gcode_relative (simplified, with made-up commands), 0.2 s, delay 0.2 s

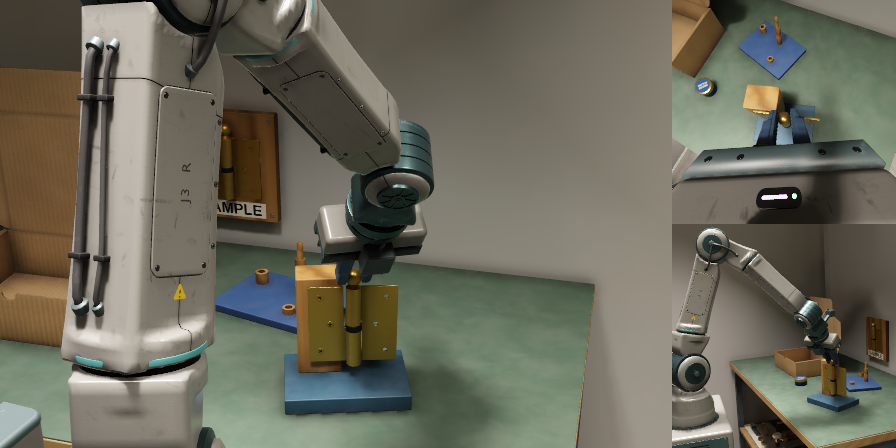R 545 30 1023, 48 38 -79, 60 -80 -2, 18. Base. Camera -394 -332 1494, 86 35 -38, 37 -93 -1

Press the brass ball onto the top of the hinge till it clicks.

G91 G1 X0.0 Y-0.1 Z0.0 A0.5 B0.1 C0.0 S33.2
